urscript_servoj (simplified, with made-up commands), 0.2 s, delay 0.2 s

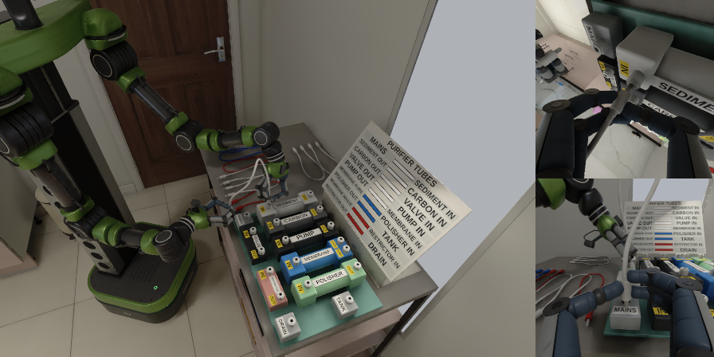R joints 9 2 104 86 -87 12, 607 -93 973, 80 60 1, 59 -80 9, 4, tips 0 -10 125, 12 11 130, -12 12 131. L joints -11 42 73 13 -81 -116, 726 -34 962, -2 -75 -66, 78 40 -48, 0, tips 0 5 125, 12 -16 132, -12 2 125. Torso joints 549. Base. Camera 870 -717 1757, -16 70 -70, 97 23 1
right: servoj([0.1582, 0.0427, 1.8125, 1.4993, -1.5100, 0.2067])
right: rq_move(247)
right: set_thumb([0.000, -0.010, 0.125])
right: set_index([0.012, 0.011, 0.130])
right: set_middle([-0.012, 0.012, 0.131])
left: servoj([-0.1909, 0.7271, 1.2729, 0.2265, -1.4200, -2.0225])
left: rq_move(255)
left: set_thumb([0.000, 0.005, 0.125])
left: set_index([0.012, -0.016, 0.132])
left: set_middle([-0.012, 0.002, 0.125])
set_torso([0.549])
set_base([0.000, 0.000, 0.0000])

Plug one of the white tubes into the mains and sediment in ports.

right: servoj([0.1581, 0.0445, 1.8111, 1.4992, -1.5100, 0.2076])
right: rq_move(255)
right: set_thumb([0.000, 0.009, 0.110])
right: set_index([0.012, -0.008, 0.117])
right: set_middle([-0.012, -0.008, 0.118])
left: servoj([-0.1910, 0.7264, 1.2692, 0.2263, -1.4166, -2.0231])
left: set_thumb([0.000, 0.000, 0.121])
left: set_index([0.012, -0.002, 0.124])
left: set_middle([-0.012, -0.002, 0.126])
set_base([0.000, 0.000, -0.0002])
